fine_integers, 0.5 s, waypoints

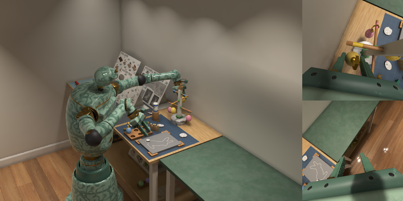R 486 -253 314, 60 -1 -80, -2 -100 0, 46. L 588 571 166, 38 -26 -88, -59 -81 -1, 42. Base. Camera 914 -1970 1368, -21 88 -43, 97 23 0
48629,-25332,31446,29766,-302,9998,4570,58768,57083,16640,27796,-9076,6944,4204,0,0,0

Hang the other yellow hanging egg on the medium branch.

48632,-25344,31433,29765,-303,9999,4570,58846,56950,16427,27863,-8841,7013,3950,-6,-3,0
